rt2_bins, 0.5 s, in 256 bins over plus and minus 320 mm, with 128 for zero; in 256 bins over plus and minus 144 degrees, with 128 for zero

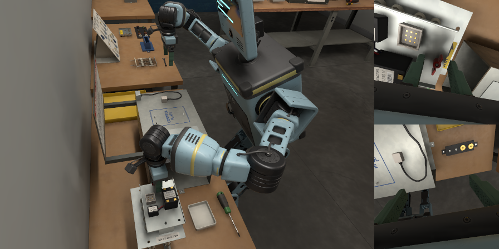R 364 -302 1142, -1 1 -100, 0 -100 -1, 110. L 540 321 996, 0 0 -100, 7 -100 0, 42. Base. Camera 618 822 1715, -24 -71 -66, -96 27 6

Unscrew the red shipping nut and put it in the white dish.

0 128 128 128 128 128 128 0 128 128 128 128 128 127 251 128 128 128
